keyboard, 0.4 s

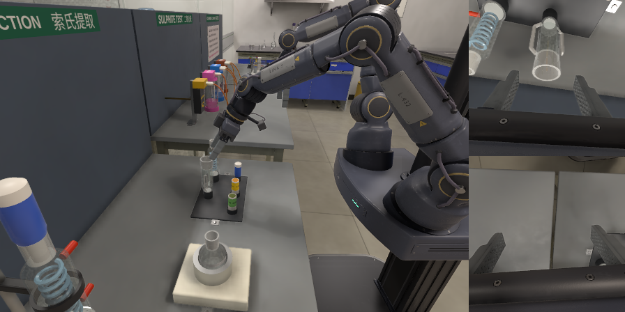R 196 293 1022, 0 100 0, 1 0 -100, 110. L -59 371 724, -50 87 0, 2 0 -100, 69. Camera 561, 1 48 88, 100 -1 0

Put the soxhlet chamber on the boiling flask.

L> a8 f14
